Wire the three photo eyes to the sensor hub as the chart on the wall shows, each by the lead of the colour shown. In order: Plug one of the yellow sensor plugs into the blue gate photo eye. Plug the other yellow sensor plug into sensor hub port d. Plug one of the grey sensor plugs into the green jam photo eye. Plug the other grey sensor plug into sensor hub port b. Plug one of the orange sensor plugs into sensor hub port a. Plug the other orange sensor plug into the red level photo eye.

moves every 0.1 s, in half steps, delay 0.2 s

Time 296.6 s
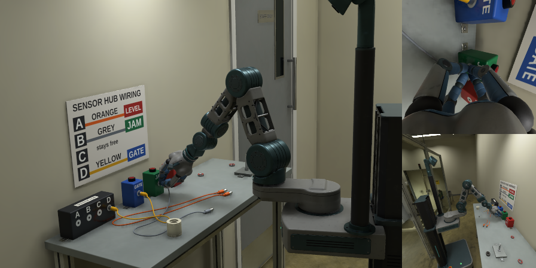C513 R458652730436567538496448585008t500485656i506500660m500511660r484500655e534552676

R504502498i477500485m500475485
Rt500504498i488500491m500485490r507500496
Rt500498500i505500496m500501495r499500500
Rt500494502i515500498m500510497r495500502
Rt500494502r494500503
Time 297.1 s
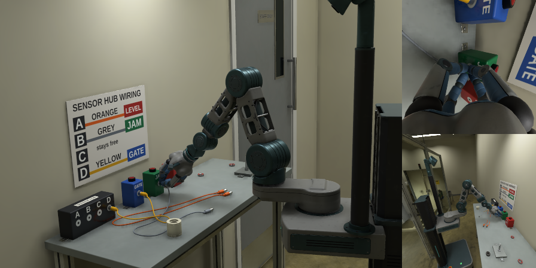C513 R458652730436566538496447585008t500485656i507500659m500511660r484500655e534552676

Rt500494502r493500503
R500502500t500496501r495500502
Rt500499500
R500500500502502501500t500497500i504500500m500504500r497500500
R500500500504502505500t500498500
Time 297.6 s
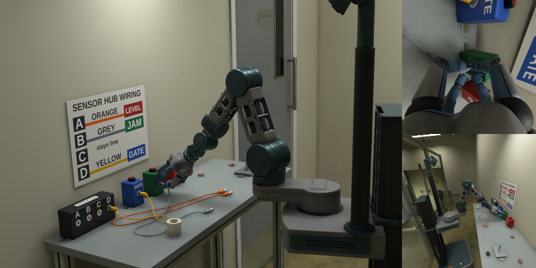C513 R458652730436567538496448585025t500477658i521500658m500521657r478500658e534552676

R501502498506502509500
R503504500506502512500
R503504500506502512500
hold
hold
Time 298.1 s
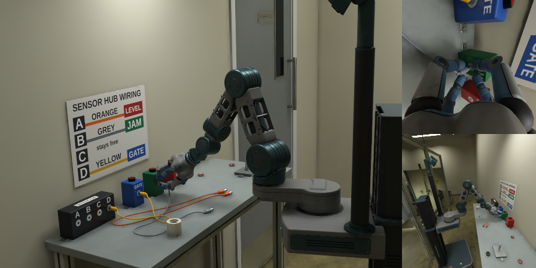C513 R459653730433561542501444583030t500475658i524500658m500524657r475500658e533553677

hold
Rt500502499i498500499m500498499r503500498
Rt500507497i490500496m500491496r511500495
Rt500505500i495500500m500496500r506500500
R500502500t500501501r503500501
Rt500497501m500500502r496500501
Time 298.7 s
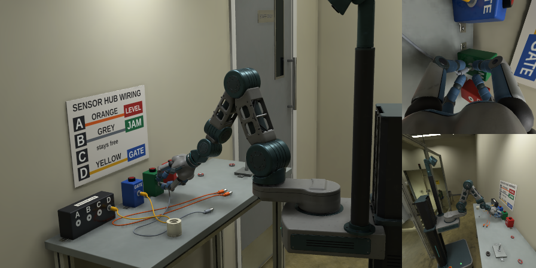C513 R459653730432559543503444583023t500478656i520500656m500520656r480500656e532553678

Rt500508496i489500495m500490495r512500494
Rt500519489i474500484m500474484r527500483
Rt500525485i467500476m500468477r536500476
Ri475500481m500475482
Rt500524486i476500482m500476482r534500476
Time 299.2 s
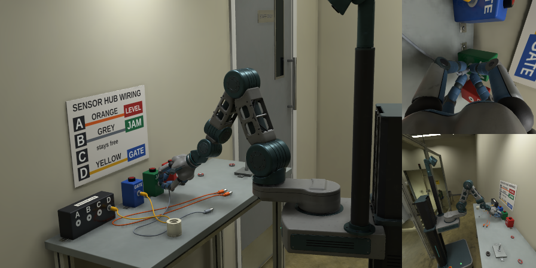C513 R459653730432559543502444583012t500480656i510500653m500511653r482500656e532553679

Rt500526484i473500478m500472478r538500471
R497500500t500527483i471500477m500471477r539500470
R495498504i471500476r539500469
R490496507502500501500m500471476
R486496509
